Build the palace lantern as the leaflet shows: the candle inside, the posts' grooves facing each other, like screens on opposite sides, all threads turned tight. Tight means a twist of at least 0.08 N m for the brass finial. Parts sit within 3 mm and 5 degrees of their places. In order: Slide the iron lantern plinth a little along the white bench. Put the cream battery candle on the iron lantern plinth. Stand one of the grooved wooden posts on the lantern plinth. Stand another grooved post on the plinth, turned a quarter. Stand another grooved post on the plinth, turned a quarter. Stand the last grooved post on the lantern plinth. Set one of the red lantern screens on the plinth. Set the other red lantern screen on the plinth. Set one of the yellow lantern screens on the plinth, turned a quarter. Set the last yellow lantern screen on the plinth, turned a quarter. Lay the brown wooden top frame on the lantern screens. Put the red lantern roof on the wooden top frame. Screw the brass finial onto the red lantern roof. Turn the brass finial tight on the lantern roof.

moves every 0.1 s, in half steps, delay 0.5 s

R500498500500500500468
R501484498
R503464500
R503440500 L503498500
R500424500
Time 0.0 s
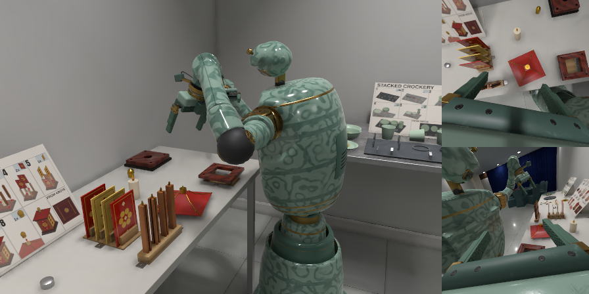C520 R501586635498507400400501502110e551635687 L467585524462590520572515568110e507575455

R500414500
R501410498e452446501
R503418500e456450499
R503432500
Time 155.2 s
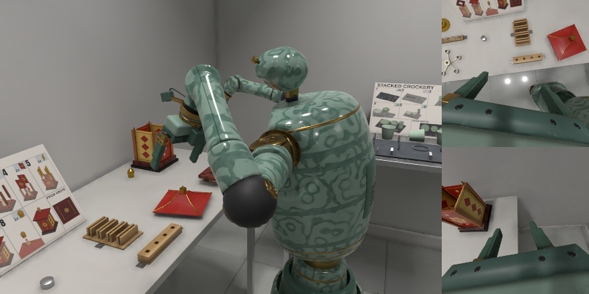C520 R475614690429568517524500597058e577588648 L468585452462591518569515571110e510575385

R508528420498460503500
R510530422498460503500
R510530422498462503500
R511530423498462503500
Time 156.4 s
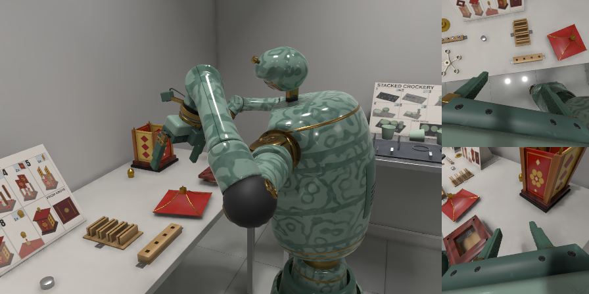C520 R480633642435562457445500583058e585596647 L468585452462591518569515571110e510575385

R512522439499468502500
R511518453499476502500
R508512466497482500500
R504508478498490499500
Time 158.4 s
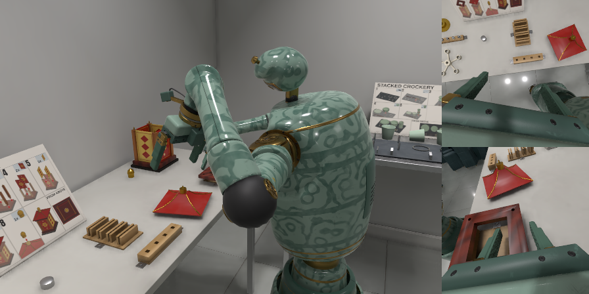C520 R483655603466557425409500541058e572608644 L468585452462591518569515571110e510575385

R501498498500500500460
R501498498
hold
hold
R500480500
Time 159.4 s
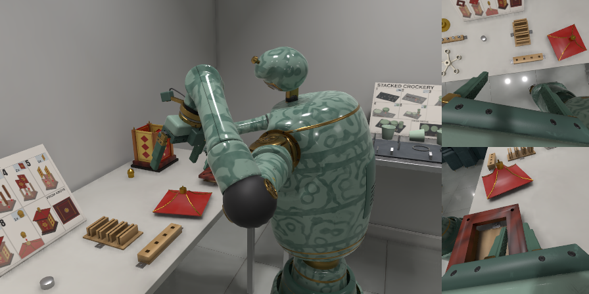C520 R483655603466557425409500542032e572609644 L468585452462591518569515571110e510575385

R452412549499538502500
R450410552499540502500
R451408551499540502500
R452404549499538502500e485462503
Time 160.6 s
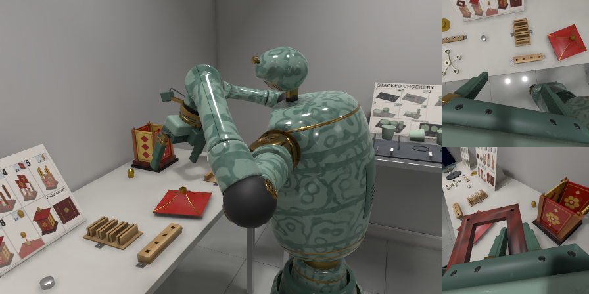C520 R461606625430556456446500584032e570590647 L468585452462591518569515571110e510575385

R467468540500540500500
R472508534500540500500
R478556526498540499500
R484592518500538497500
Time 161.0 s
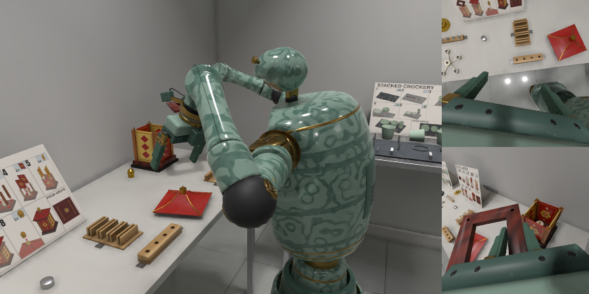C520 R453585635421555473467500594032e563582646 L468585452462591518569515571110e510575385

R487612513498536496500
R490612513498536496500
R489596514498534496500
R489572514498532496500
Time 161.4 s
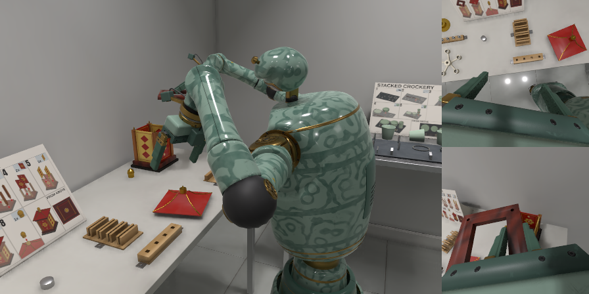C520 R446577643416554497495499600032e558576644 L468585452462591518569515571110e510575385

R489540514498526499500
R492514514500520500500
R496500509500512500500
R498498503
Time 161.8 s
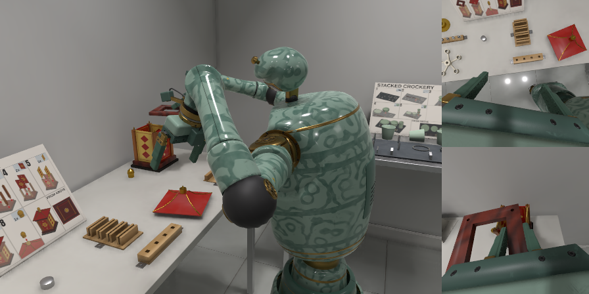C520 R442598647419556519522500597032e557583644 L468585452462591518569515571110e510575385

hold
hold
hold
hold
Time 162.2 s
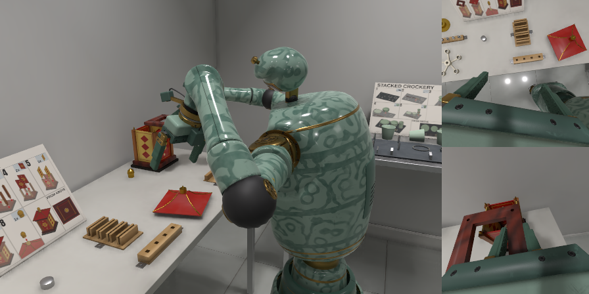C520 R440608650425557533541500591032e552586643 L468585452462591518569515571110e510575385

hold
R481498511
R461500521
R442502529
R434500533
R437500533499500502500
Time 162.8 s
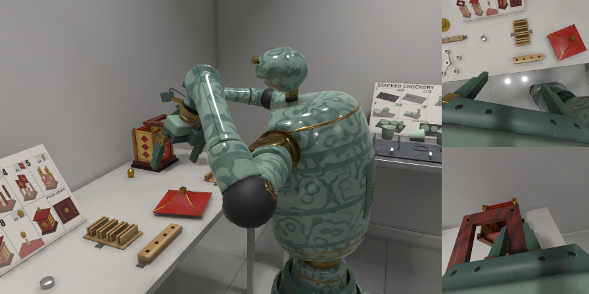C520 R439608651426557535543500591032e551586642 L468585452462591518569515571110e510575385

R445504529
R463512519
R480520510
R495518504
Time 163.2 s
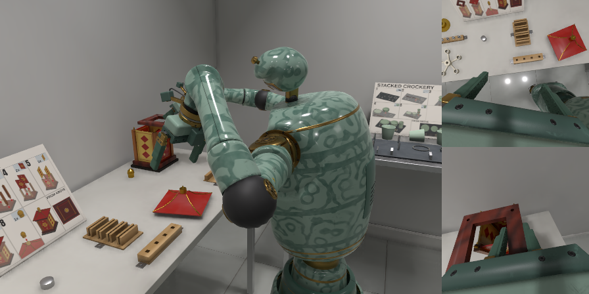C520 R431608656426558535542500591032e545586639 L468585452462591518569515571110e510575385

R500514500
R503512500
R501512498
R501512498
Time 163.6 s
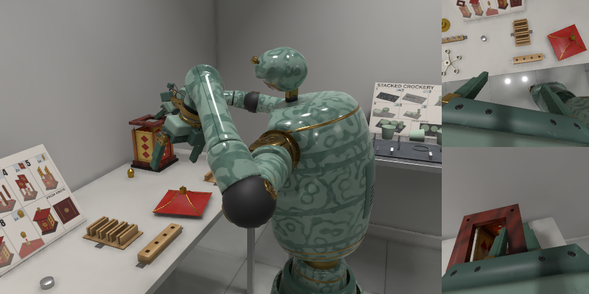C520 R421610661426558535543500590032e533587632 L468586452462591518569515571110e510575385

R501512498
R503512500
R502512501
hold
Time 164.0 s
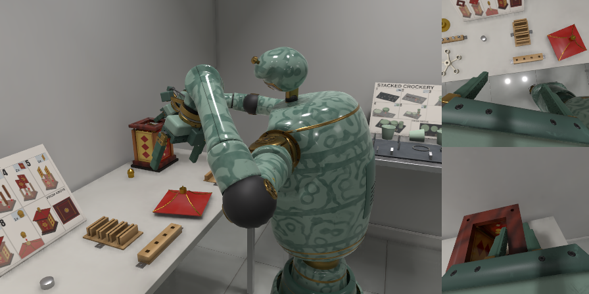C520 R420614661426557535543500590032e532589631 L468585452462591518569515571110e510575385

hold
hold
hold
R500500500
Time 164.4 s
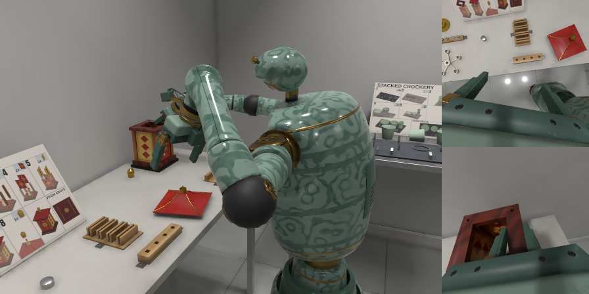C520 R420617661426557535543500591032e532590631 L468585452462591518569515571110e510575385

hold
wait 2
R500498500
hold
hold
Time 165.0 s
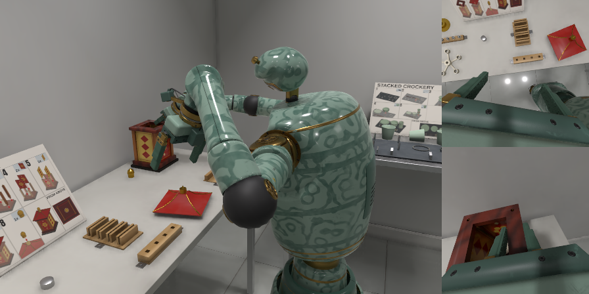C520 R420617661426557535543500590032e532590631 L468585452462590518569515571110e510575385

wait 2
R501498498500500500526 L496508522503506502460
R504498498 L485516546506512502460
R514490495 L469516564508520499460
R524480491 L451510574510524497472
R539462482 L441504581511528496500
R552454475500496500500 L436504584512532494500e385544568
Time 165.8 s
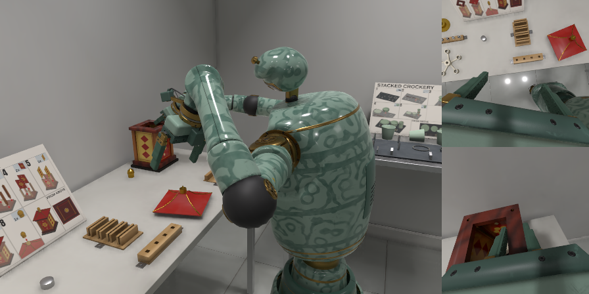C520 R420617661426557535543500590035e532590631 L468586453462590519569515571110e510575385

R570462465500484500500 L437512588511532496500
R587478456500472497500 L445524591511532499500
R596492450500466497500 L458540591514532501500
R599498447498464499500 L469554590517530501500
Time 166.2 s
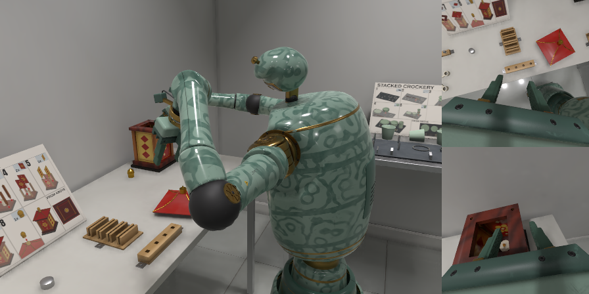C520 R424614660426557535543500590058e535590633 L460589466466589529579510560052e495579390

R598494444500464500500 L483564585519526502500
R600486445500466500500 L494570584520524503500
R599478447500468497500 L506574580521520506500
R599472447500468497500 L516576578521516506500
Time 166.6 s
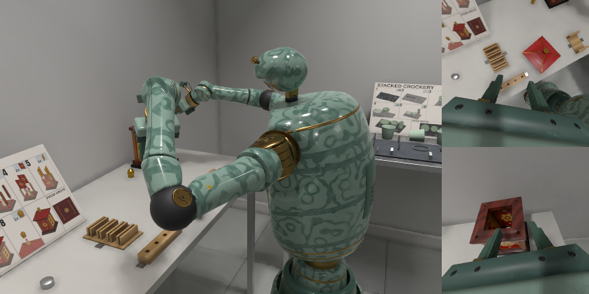C520 R439607652422557525531500595058e550587642 L448593485478588543591503541052e475588404

R598472444498466499500 L527576573522510504500
R598476444498464499500 L538574569522506504500
R592482449498464499500 L547572566521502506500
R584486453500466500500 L551568565520500507500
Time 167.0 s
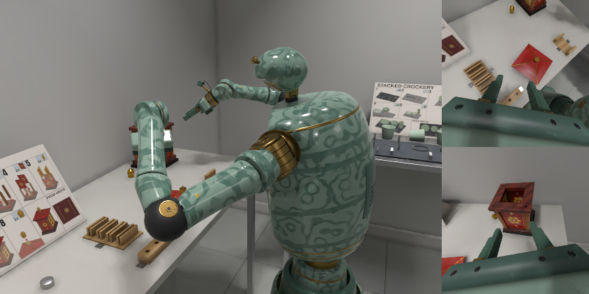C520 R459605641418557507508499600058e572588647 L446607503487581557597499523052e469599412

R569488462500472500500 L548562562521498506500e530576523
R553490470498478499500 L542552557519500505500e532572527
R531492483 L526542548513502503500
R512496491500494500500 L512530540509504502500
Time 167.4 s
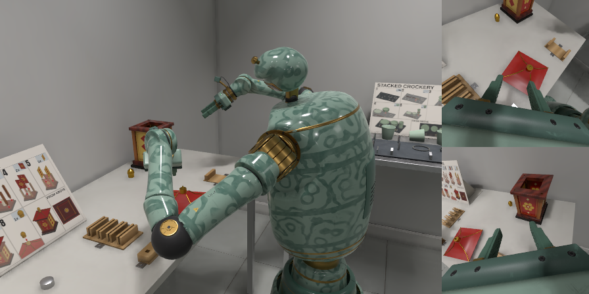C520 R479600630419558488485500599058e590586647 L452623519489571570599499516052e471613416

L505518524507504500500
L501508511
hold
hold
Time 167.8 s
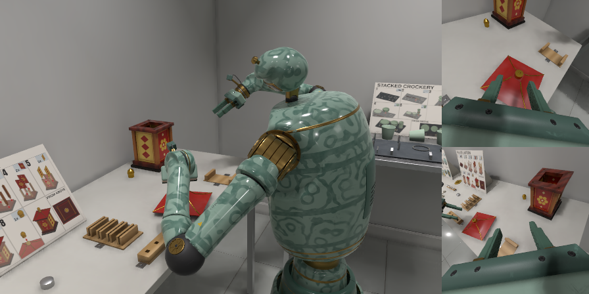C520 R491598623422558474468500595058e603584645 L462634531487560579599500516052e476628421

L501500498
hold
hold
hold
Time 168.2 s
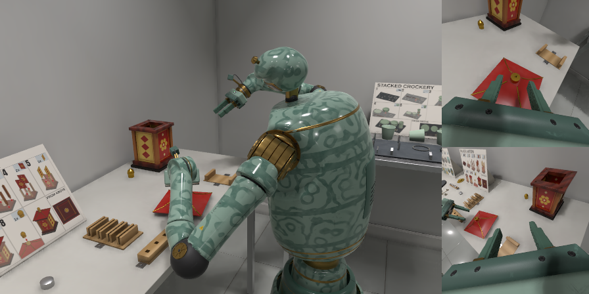C520 R492598622423558473467500594058e604584644 L463638536489557581599500513052e478633425

L500516513500502500500
L501532526
L500542536500502500500
L499540537500502500500
L497532533
L498522526
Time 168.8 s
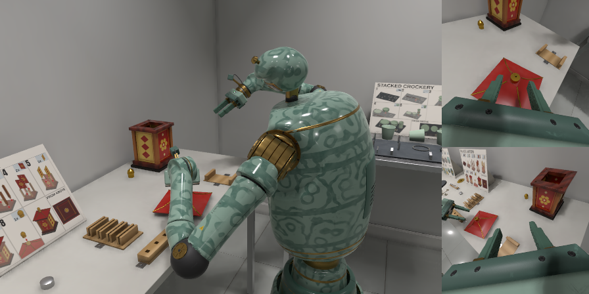C520 R492598622423557473467500594058e604584644 L463638536489557581599500513052e478633425

L499510514
hold
hold
L501500498
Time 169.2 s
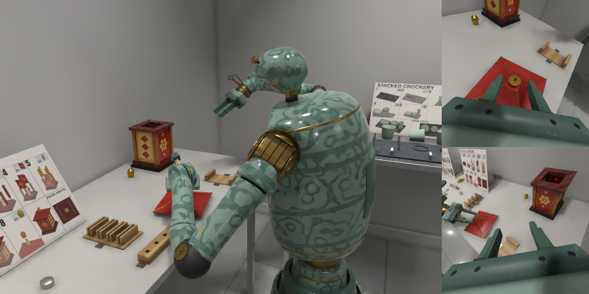C520 R492598622423558473467500594058e604584644 L463647543491557581599500512052e479638430

L501500498500500500460
L500500500500500500460
L500498500500500500460
hold
hold
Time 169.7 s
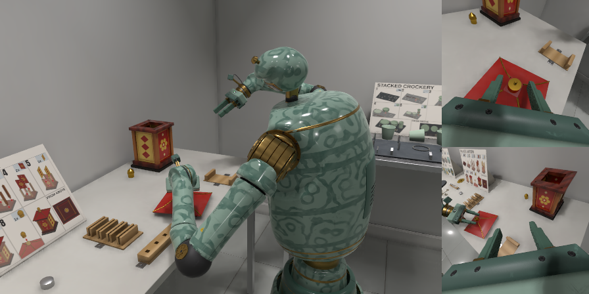C520 R492598622423557473467500594058e604584644 L462649546490557581599500512052e479640434

hold
hold
hold
hold
L501498498
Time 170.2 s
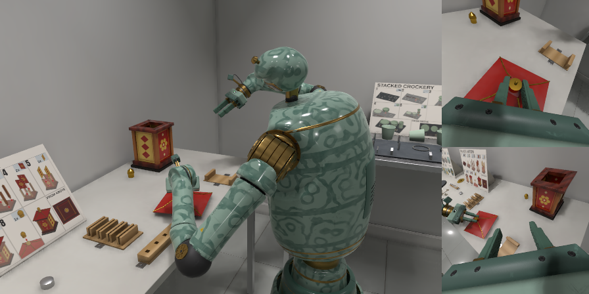C520 R492598622423558473467500594058e604584644 L462649546491558581599500512025e479640434

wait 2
L501482498
L501466498
L501450498
L503444500
L502442501
L502450501
L500468500
hold
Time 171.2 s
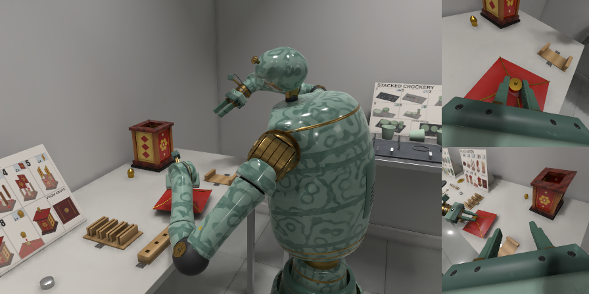C520 R492598622423557473467500594058e604584644 L462645546491558581599500512025e478639434

L501498498
hold
hold
B502498496
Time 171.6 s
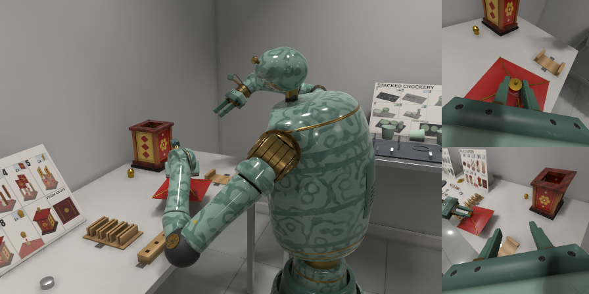C520 R492598622423557473467500594058e604584644 L462634546490558581599500512025e473635436

B505495488
B509492479
B512489471
B515486464
B518483457
